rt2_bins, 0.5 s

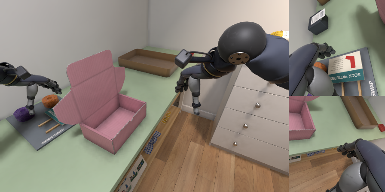R 455 -240 1006, 0 0 -100, 100 0 0, 96, tips 15 -12 123, 21 106 124, 4 106 125, -13 107 122, -28 104 102. L 648 236 944, 0 -1 -100, -89 46 -1, 96, tips 15 19 119, 21 -110 121, 4 -112 122, -13 -115 117, -27 -109 99. Base. Head -14 35. Camera 136 -21 1270, 80 -20 -57, -24 -97 0

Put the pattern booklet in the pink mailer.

0 128 128 128 128 128 128 0 128 128 128 128 128 128 128 128 128 128 128 128 128 128 128 174 120 84 127 125 68 0 128 126 130 128 127 128 128 128 128 128 128 128 128 128 128 128 128 128 128 128
